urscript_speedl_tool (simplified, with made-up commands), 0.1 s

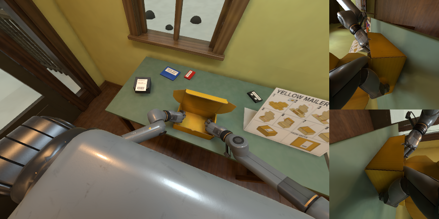R 307 675 264, 32 73 61, -89 1 45, 8, tips 16 34 122, 24 57 123, 6 60 124, -14 59 121. L 92 658 339, 23 69 69, -95 1 32, 14, tips 16 -31 122, 25 -63 125, 6 -61 124, -14 -58 122. Base. Head 21 60. Camera 696, 0 87 50, 100 0 0

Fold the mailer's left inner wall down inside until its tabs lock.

right: speedl(in_tool([-0.007, -0.003, 0.005, 0.02, -0.02, 0.02]), a=5)
right: rq_move(255)
right: set_thumb([0.001, 0.014, -0.006])
right: set_index([0.001, -0.012, -0.005])
right: set_middle([0.000, 0.001, -0.010])
right: set_ring([0.000, 0.000, 0.000])
left: speedl(in_tool([0.011, -0.003, 0.014, 0.00, 0.00, 0.00]), a=5)
left: rq_move(255)
left: set_thumb([0.007, -0.027, -0.005])
left: set_index([-0.005, 0.016, -0.005])
left: set_middle([0.000, 0.025, -0.007])
left: set_ring([0.000, 0.000, 0.000])
set_base([0.000, 0.000, 0.00])
set_head([0.00, 0.00])
